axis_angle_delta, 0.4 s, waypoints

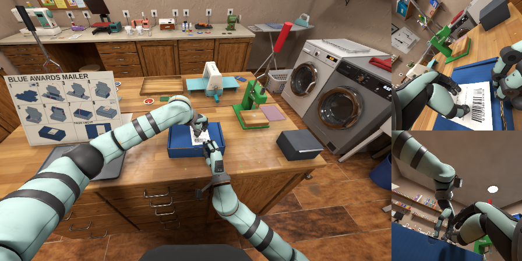R 463 -41 94, 88 38 -27, 37 -21 91, 15, tips 13 26 104, 18 53 105, 3 53 105. L 554 -27 78, 2 -1 -100, -77 64 -2, 32, tips 13 -17 104, 18 -61 105, 3 -62 105. Base. Head -1 41. Camera 112 -1 542, 70 -1 -72, -1 -100 0

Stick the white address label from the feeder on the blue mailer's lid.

right position: -1.3 -5.3 4.2; rotation: 0.04 1.00 0.00 0.2; gripper: 1.5; thumb: 0.1 0.0 0.0; index: 0.0 0.0 0.0; middle: 0.0 0.0 0.0
left position: -1.6 0.1 -0.7; rotation: 0.55 0.83 0.06 1.4; gripper: 3.8; thumb: -0.1 0.1 0.0; index: 0.0 -0.7 0.1; middle: 0.1 -0.3 0.2
base: 0.0 0.0 0.0
